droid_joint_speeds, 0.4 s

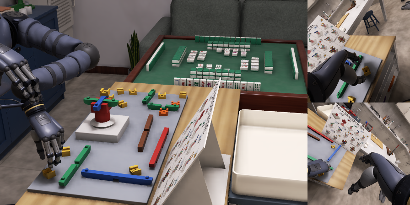R joints 93 77 -51 123 87 -98 43, 424 -335 329, 0 0 -100, 100 0 0, 96, tips 15 -12 123, 21 106 124, 4 106 125, -13 107 122, -28 104 102. L joints 78 -8 -92 97 40 -81 77, 411 -217 69, 3 -1 -100, -86 51 -4, 44, tips 15 -17 125, 24 -77 126, 6 -76 125, -10 -40 66, -21 -39 59. Torso joints 610. Camera 1033 -1199 743, -26 87 -41, 96 28 -2

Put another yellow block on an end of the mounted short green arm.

[-0.01, 0.01, 0.00, 0.00, 0.00, 0.01, -0.01, 0.00, 0.000, 0.000, 0.000, 0.000, 0.000, 0.000, 0.000, 0.000, 0.000, 0.000, 0.000, 0.000, 0.000, 0.000, 0.000, -0.03, 0.00, 0.01, -0.01, -0.03, 0.02, -0.03, 0.54, 0.000, 0.000, 0.000, 0.000, 0.000, 0.000, 0.000, 0.000, 0.000, 0.000, 0.000, 0.000, 0.000, 0.000, 0.000, 0.001]
